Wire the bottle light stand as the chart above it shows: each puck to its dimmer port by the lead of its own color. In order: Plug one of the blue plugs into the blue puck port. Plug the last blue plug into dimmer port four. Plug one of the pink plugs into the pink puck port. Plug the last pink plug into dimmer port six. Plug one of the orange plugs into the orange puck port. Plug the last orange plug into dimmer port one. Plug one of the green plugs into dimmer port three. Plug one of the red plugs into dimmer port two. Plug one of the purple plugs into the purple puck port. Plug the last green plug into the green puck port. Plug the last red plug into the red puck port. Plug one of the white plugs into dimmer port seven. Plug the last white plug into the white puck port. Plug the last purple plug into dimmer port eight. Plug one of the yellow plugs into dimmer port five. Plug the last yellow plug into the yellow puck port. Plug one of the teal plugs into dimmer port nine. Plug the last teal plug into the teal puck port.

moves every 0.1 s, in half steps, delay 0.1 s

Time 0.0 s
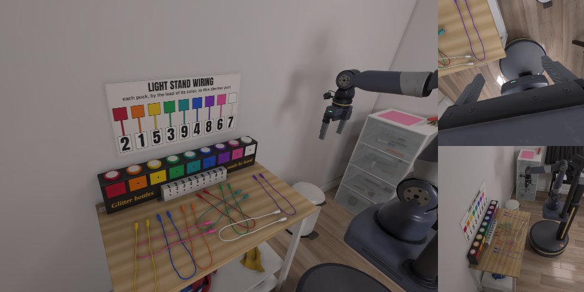C529 R623603464501600501585499553110e673525398

hold
B500502500
B500508500
R500500500 B501517500
B501525500
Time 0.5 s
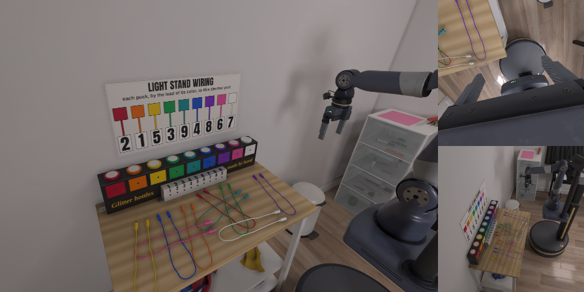C529 R622603463500600500585500553110e672525398

B501532500
B502539500
B503547500
B503552500
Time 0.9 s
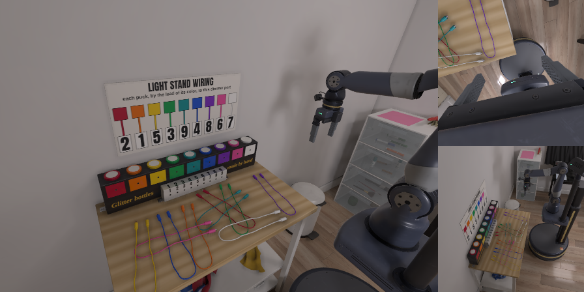C529 R608603456500600500585499553110e660525391

B502558500
B502562500
B503564499
B504568499
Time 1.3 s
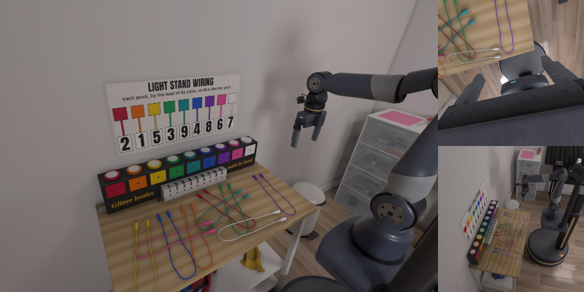C529 R585603443500600500585499553110e638525379

B503570500
B503568500
B503568500
B503568500
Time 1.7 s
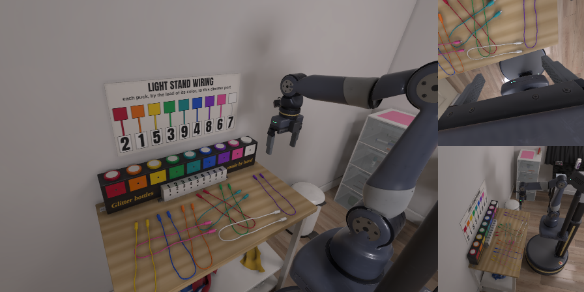C529 R559603428501600501585499553110e612525364

B503566500
B503563500
B502556500
B502552500
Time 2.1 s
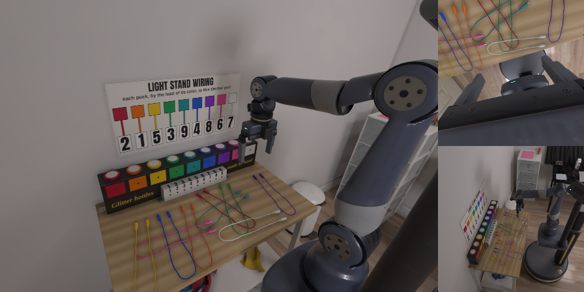C529 R534603414501600501585499553110e586525350

B502547500
B502540500
B502532499
B501525499
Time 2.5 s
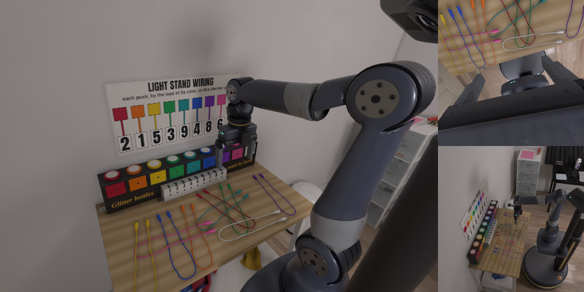C529 R517603404501600501585499553110e568525339

B501518500
B501510501
hold
hold
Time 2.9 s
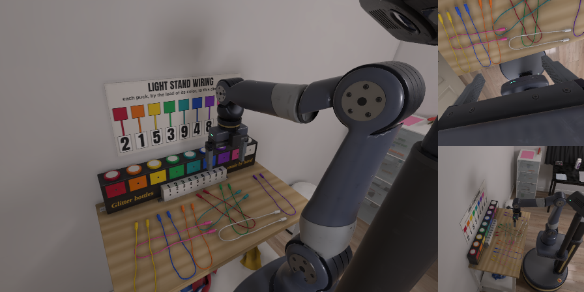C529 R511603401501600501585499553110e561525336

hold
hold
R488512504500500500460
R475528508500500502460
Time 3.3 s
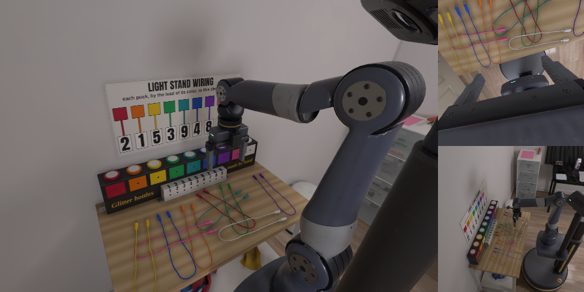C529 R511603402501600501585499553110e561525336

R458546514500500502460
R442562519502502502460
R429574525505502503460
R421584528507502505460
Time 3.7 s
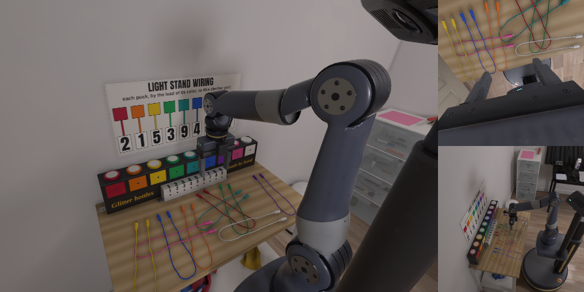C529 R500615405500600502585499552076e554526343

R417588529511502506460
R417586529511504508468
R417584529511504508500
R417586529511502508500
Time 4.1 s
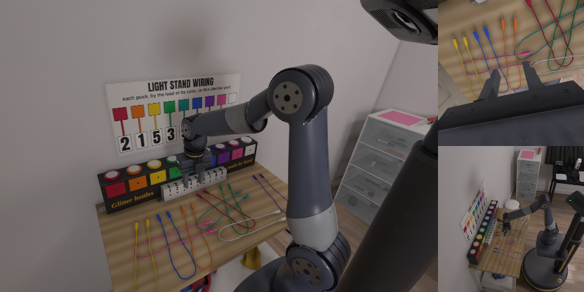C529 R482634412496600508586499550040e539531356

R417586529511502508500
R418586530511502506500
R427580525509502505500
R440572521507502505500
